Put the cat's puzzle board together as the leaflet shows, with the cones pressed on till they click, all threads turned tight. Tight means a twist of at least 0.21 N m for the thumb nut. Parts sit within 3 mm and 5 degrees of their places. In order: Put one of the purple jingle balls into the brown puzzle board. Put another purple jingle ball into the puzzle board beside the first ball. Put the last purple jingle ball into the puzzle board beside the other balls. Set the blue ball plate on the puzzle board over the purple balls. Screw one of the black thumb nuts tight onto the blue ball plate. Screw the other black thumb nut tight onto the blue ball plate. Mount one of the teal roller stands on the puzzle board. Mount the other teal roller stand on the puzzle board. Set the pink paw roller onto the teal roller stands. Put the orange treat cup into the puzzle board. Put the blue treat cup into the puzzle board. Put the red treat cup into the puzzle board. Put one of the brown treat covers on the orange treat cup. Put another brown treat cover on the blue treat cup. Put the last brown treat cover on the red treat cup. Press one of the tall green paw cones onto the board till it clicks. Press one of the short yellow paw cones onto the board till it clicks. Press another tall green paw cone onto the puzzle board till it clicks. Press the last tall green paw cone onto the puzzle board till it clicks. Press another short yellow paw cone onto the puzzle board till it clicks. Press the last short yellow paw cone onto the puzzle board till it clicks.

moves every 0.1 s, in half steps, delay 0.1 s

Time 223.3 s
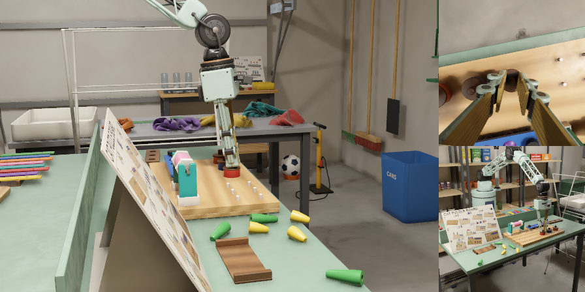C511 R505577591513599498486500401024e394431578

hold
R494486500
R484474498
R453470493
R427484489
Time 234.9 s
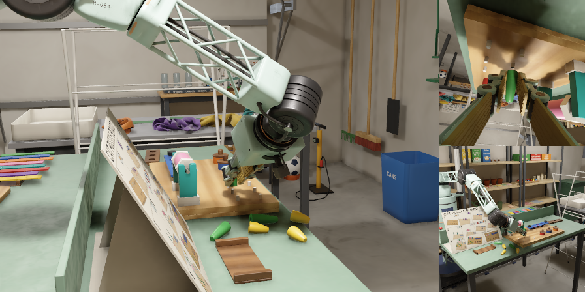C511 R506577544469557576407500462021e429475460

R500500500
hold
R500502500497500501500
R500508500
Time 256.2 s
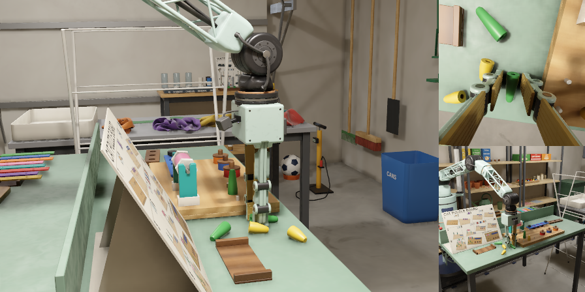C511 R517590513500600500478500597037e419449480

hold
hold
hold
hold
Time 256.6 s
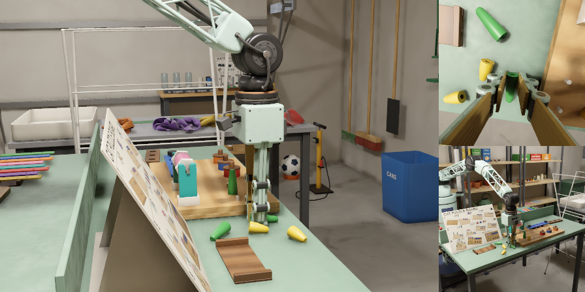C511 R517590513500600500478500597023e419449480

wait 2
R498490499500506500500
R492482499500514500500
R477484493498536499500
R465494490498558499500
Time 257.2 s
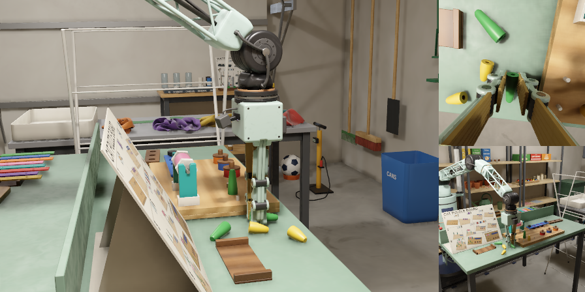C511 R516588513500600500482500598022e418447480

R462500488499570502500
R464498492499574502500
R483500504499576502500
R502500516499576502500
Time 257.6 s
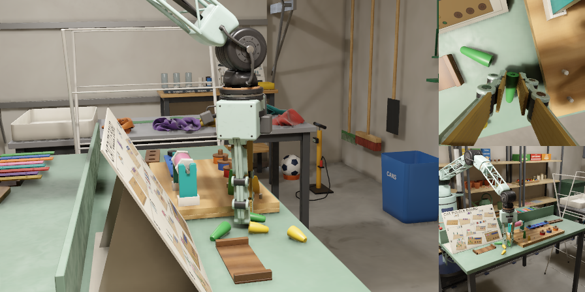C511 R509588511501600500530500595022e415438480

R522502520499576502500
R531504519499576502500
R540500519501576498500
R541504517501572498500
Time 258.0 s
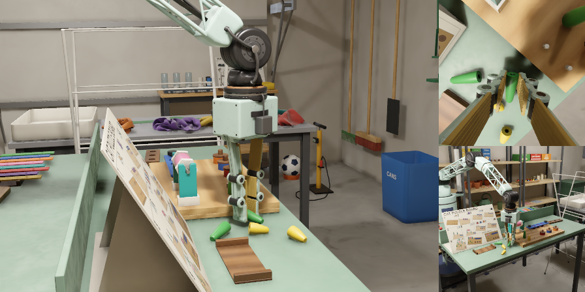C511 R512587515499600499576502564022e416444482

R535504515502560496500
R526506511502544496500
R513508505502524496500
R506514502
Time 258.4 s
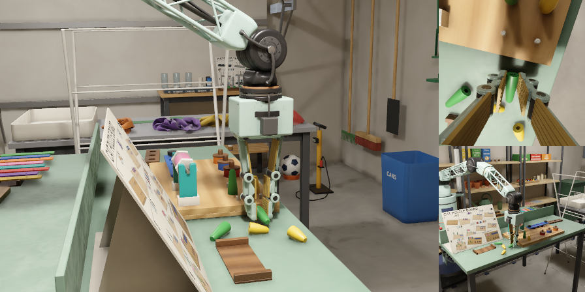C511 R519588518499600499597501525022e419453483

R502512501
hold
hold
hold
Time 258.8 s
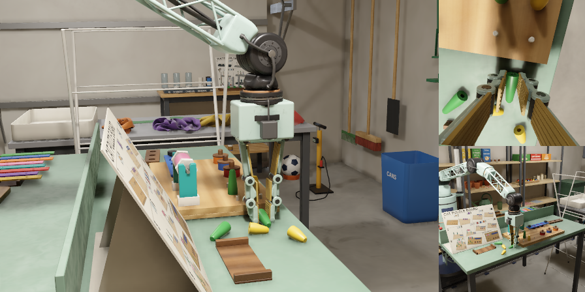C511 R520590518500600500598500521022e419454483

R500500500500500500513
hold
hold
hold
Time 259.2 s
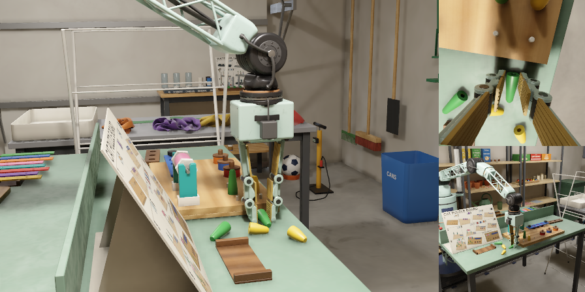C511 R520590518500600500598500521034e419454483

hold
hold
R501496498512500503500
R502492496522500505500
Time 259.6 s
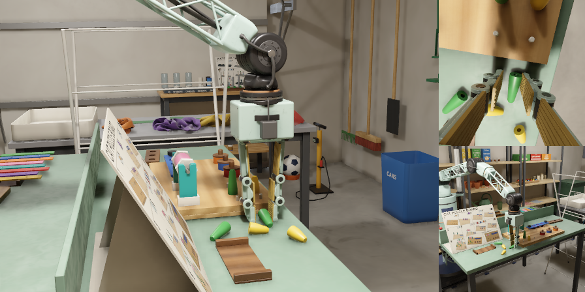C511 R520590518500600501598500522036e419454483

R504488491532502507500
R503490493539502510500
R505494489545502512500
R506494490547502511500
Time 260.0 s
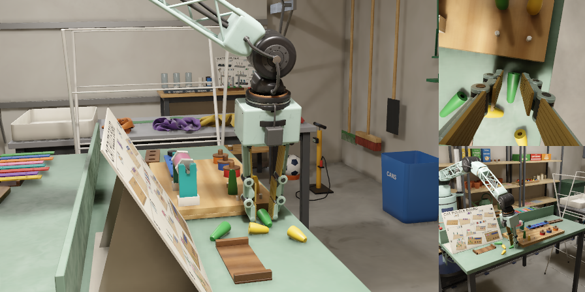C511 R520588517496597522598500521036e422452473

R506498492549502512500
R506500492549502512500
R506504490549502512500
R506504492546502510500
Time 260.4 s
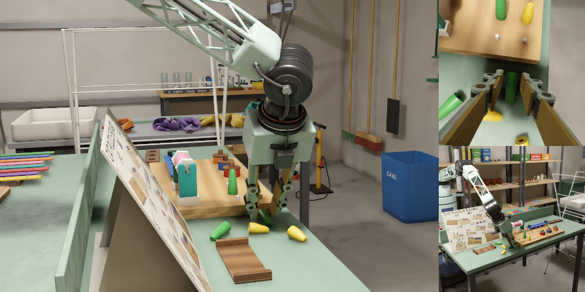C511 R521587515490585551598500519036e427457458

R503508493542502509500
R502508494534502508500
R502506496522502505500
R500502500510500502464
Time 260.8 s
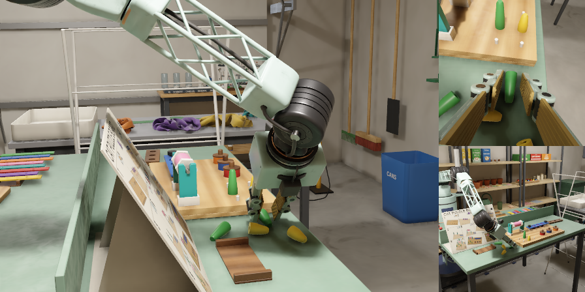C511 R522589514487570570598500518036e431469446

hold
R500500500
hold
hold
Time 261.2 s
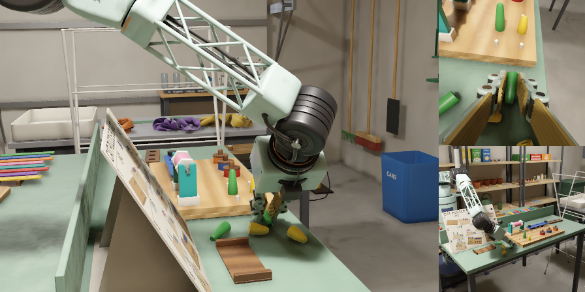C511 R522588514487568572598500518021e431472445

hold
R500488500
R497470501
R491444505490498494500
R485428511478494486500
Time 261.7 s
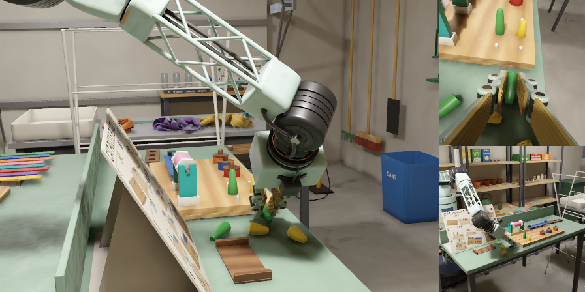C511 R522585514487568572598500518021e431470444

R473422517464490483500
R470426520456488480500
R468430524452484480500
R469432526446482479500
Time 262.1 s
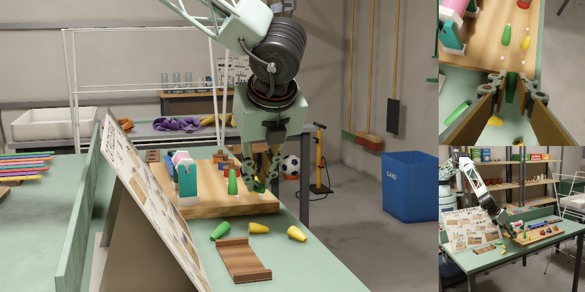C511 R517570518494583555597491524021e423442453

R470442540444480479500
R468452560445478477500
R472470577448476474500
R475486591449474472500
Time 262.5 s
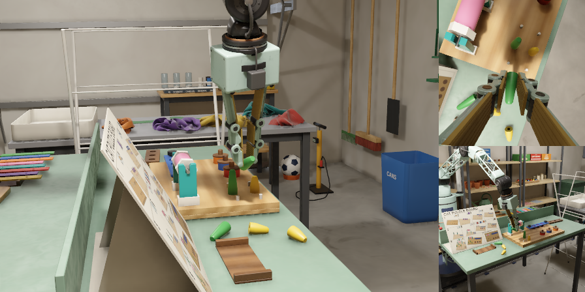C511 R511558527501597523590489542021e411423472

R477496597450474468500
R478498599449474466500
R482504594453476463500
R490516591453478461500
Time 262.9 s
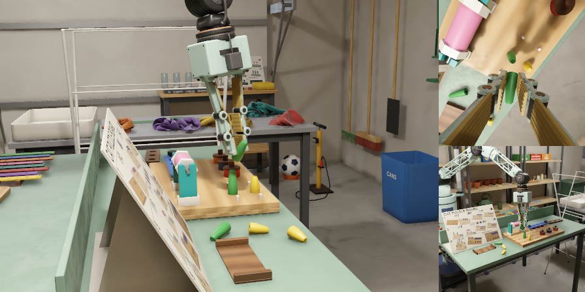C511 R506557546519598492578490562021e399422498

R501536581455480462500
R513550568454482459500
R521560554456486460500
R523562549458488461500
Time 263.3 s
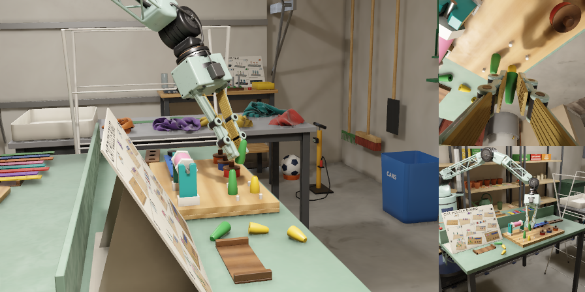C511 R507565561543584467567495574021e391434522

R522560542464490467500
R513550525475492477500
R506536511
R503518503499496493500
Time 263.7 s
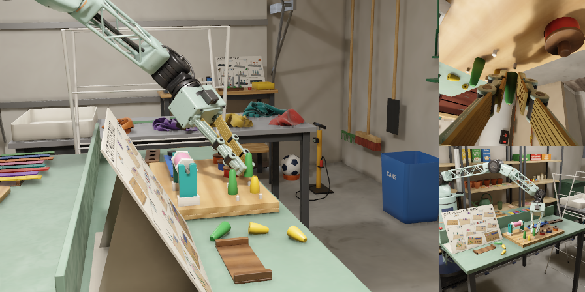C511 R511577568557567453563502578021e388459538

R501506503
hold
R500498500500500500500
R502502501
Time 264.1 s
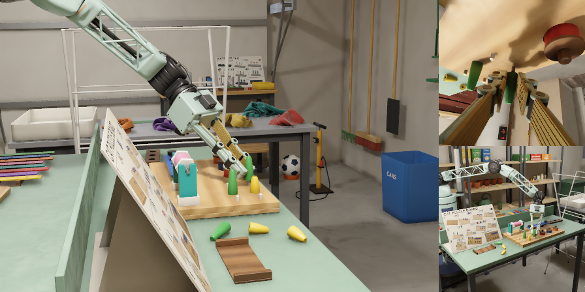C511 R511578568559566454562500579021e387460539

R501506503
R501510503498500499500
R499516502
R500520500
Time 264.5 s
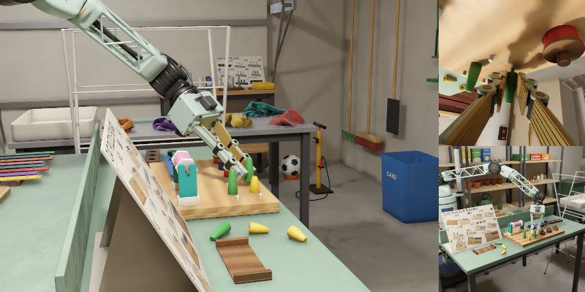C511 R511579568559566453562501578021e387462539

R501522498
R503518497
R503514497
R503518497
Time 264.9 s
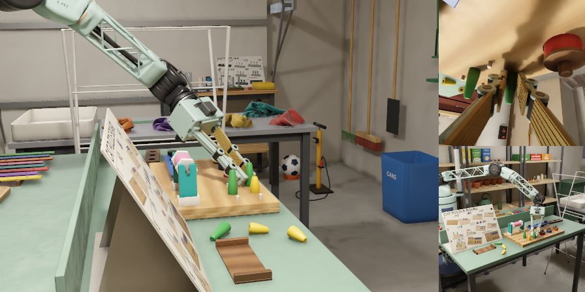C511 R511582568560565453562500578021e388465540

hold
hold
R503510499
R502502501
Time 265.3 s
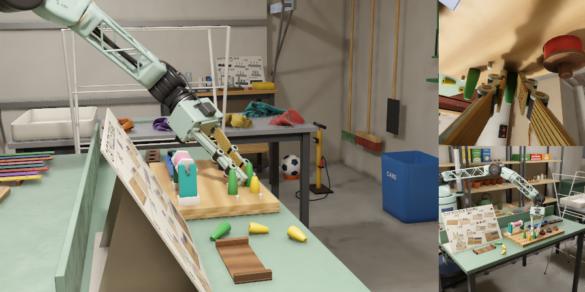C511 R511583568560564452562500578021e387466540

R502496501
R500492500
hold
R500492500
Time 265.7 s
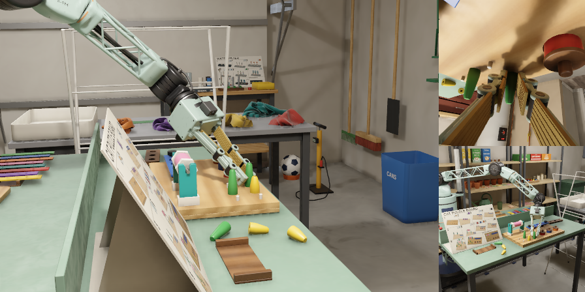C511 R511583568559566453562500579021e388464539

hold
hold
R499492502498500499511
hold
hold
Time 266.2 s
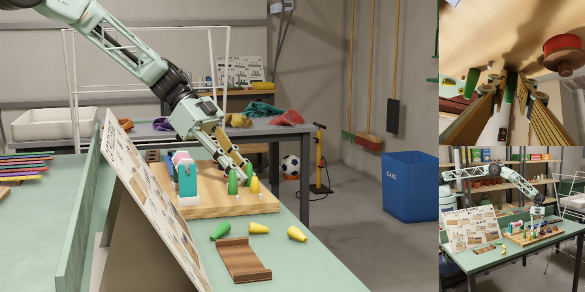C511 R511582568559566453562501579024e388465539

hold
hold
hold
R500500500
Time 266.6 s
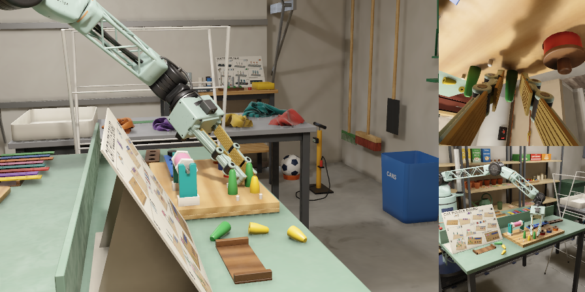C511 R511581568559566453562501579032e388464540

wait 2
R491490507
R479478513502502501512
R471456512508506501500
R468444498516512502500
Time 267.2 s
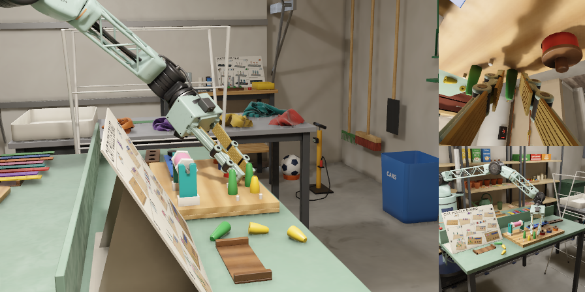C511 R509579570559566453562500578032e386462540

R478432465529522503500
R489430433541532506500
R497444410546538509500
R496460401546542510500
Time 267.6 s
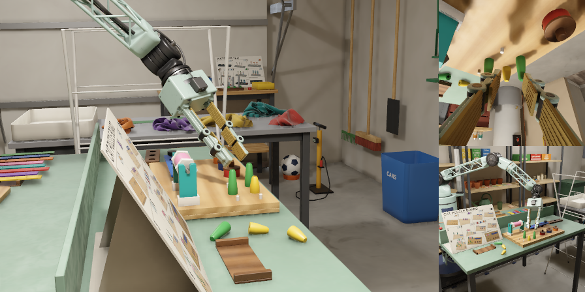C511 R504567564554573458572486568044e385441533

R495478398546546515500
R496488396545550517500
R496494390544552519500
R494500389542554520500
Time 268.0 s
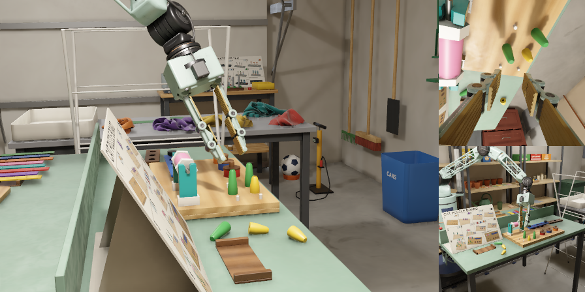C511 R503561544539587470589472535044e389420513

R494504389538556523500
R495506394536556524500
R495512398531550524500
R495516398527544524500
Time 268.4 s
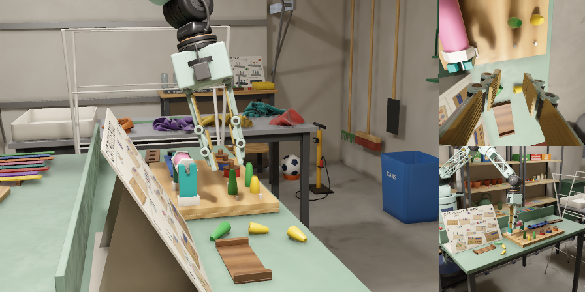C511 R500561522520597485597479491044e396412492

R495532403522544524500
R497546414519542523500
R499548445513528516500
R499540476
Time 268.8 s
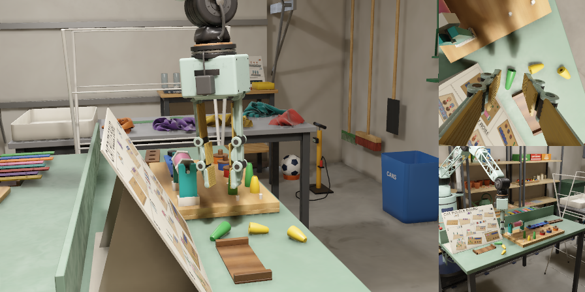C511 R499567502503600498591497459044e405414474

R498524495
hold
hold
hold
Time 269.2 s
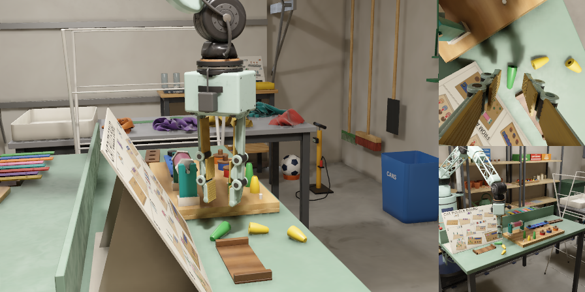C511 R499573499500600501589501454044e408418471

hold
R500510500500500500493
R499524502
R501542503498502499500
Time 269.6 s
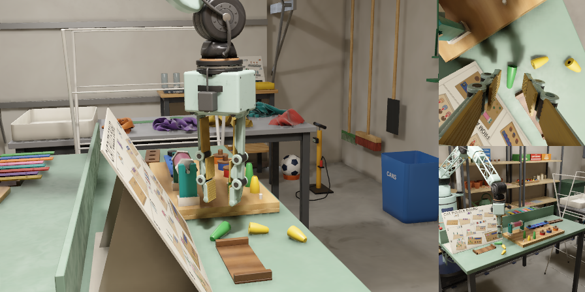C511 R498573499500600501589500454043e408418472

R499552502
R499556502
R500552500
R500542500
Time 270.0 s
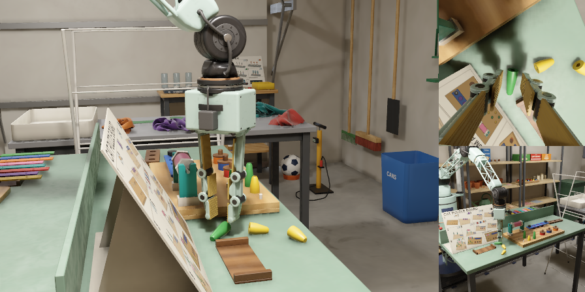C511 R498583500500600500589500454037e411424473

R500530500
R498514499
hold
hold
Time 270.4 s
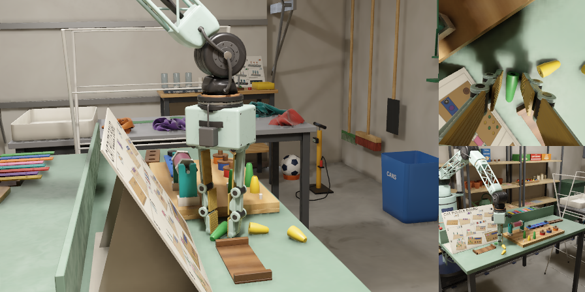C511 R498590500500600500589500454037e413428474

R500500500500500500463
hold
hold
hold
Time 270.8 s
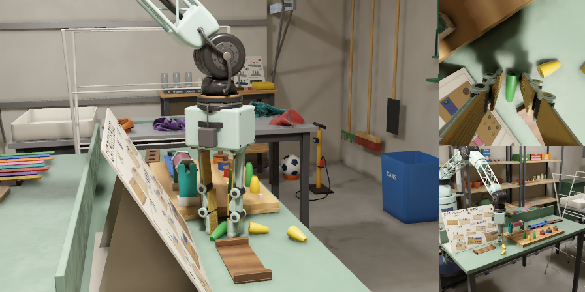C511 R498590500500600500589500454037e413428474

hold
hold
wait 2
R504490502500498500500
R505482509500492500500
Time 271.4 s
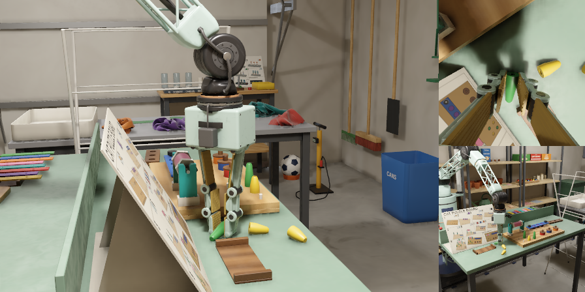C511 R498590500500600500589500454022e413428474

R515484532500474500500
R528496557500454500500
R536504569498444499500
R536504569500444500500
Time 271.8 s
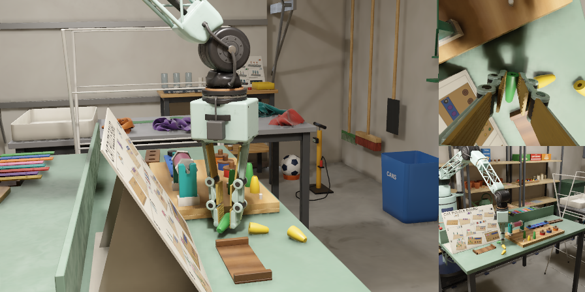C511 R502587506500600500596500471022e413431477

R529504555502456496500
R519508536503470497500
R508512518503486497500
R504512506
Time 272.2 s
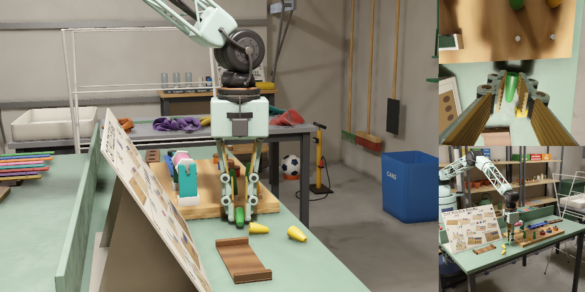C511 R508588517499600499600501503022e415441483

R502508501
hold
hold
R500502500500498500500
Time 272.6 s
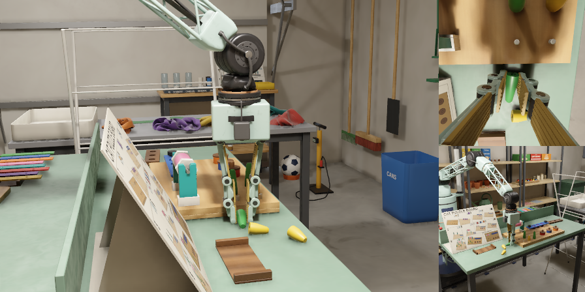C511 R508590518500600500600500505022e415442483

hold
R500500500500500500500
R500500500500500500514
hold
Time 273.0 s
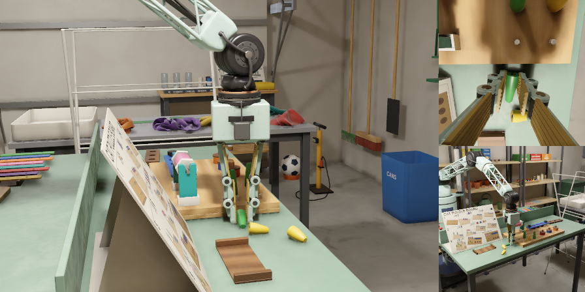C511 R508590518500600500600500505022e415442484

hold
hold
hold
hold
R499496497511500500500
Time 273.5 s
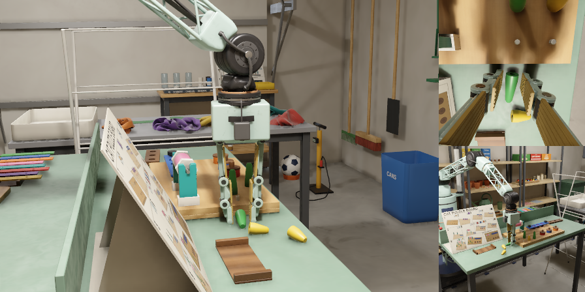C511 R508590518500600500600500505036e415442484

R500490496523500503500
R501486492533500503500
R501490492540500504500
R500494489546500504500
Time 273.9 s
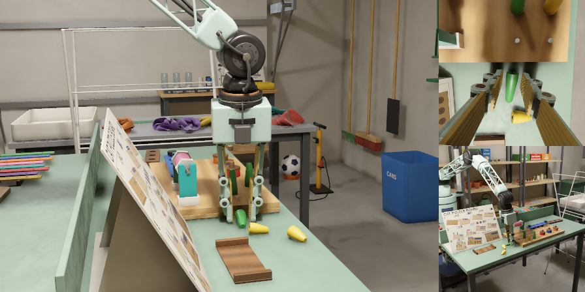C511 R508588517499599516600500505036e416438477

R501494487548500505500
R503496488550500506500
R502498490552500506500
R502502490550500506500
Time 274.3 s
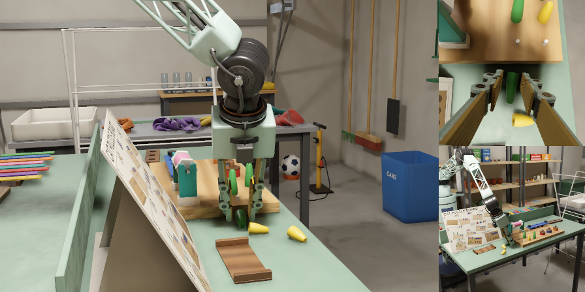C511 R508587515498589545600500505036e419437462

R502504490546500504500
R503506493542500503500
R502508494535500504500
R502506496523500503500
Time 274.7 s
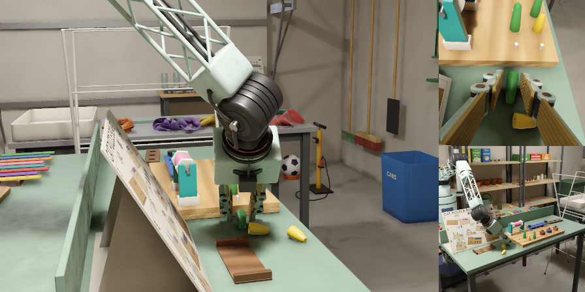C511 R508589514496573568600500505036e425445448

R501502498511500500464
hold
R500500500
hold
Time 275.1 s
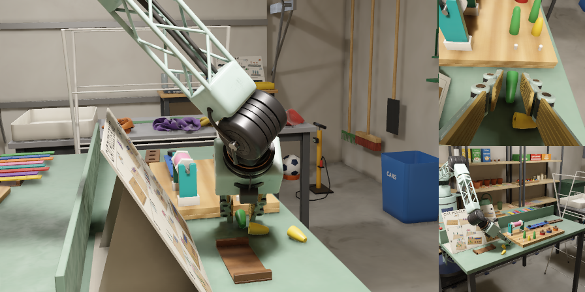C511 R508589513496568573600500505031e426450444

hold
hold
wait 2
R500484500
R500470500501498498500
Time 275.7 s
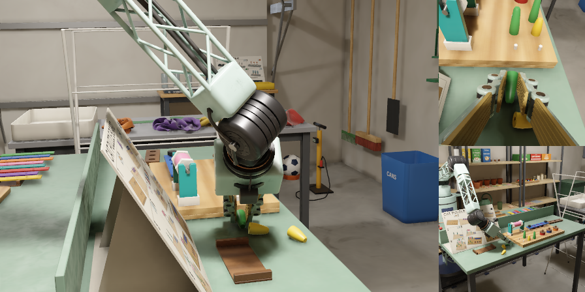C511 R508589513496568573600500505021e426450444

R503462503501486487500
R507470509502472475500
R509480515504458460500
R508488516505450452500
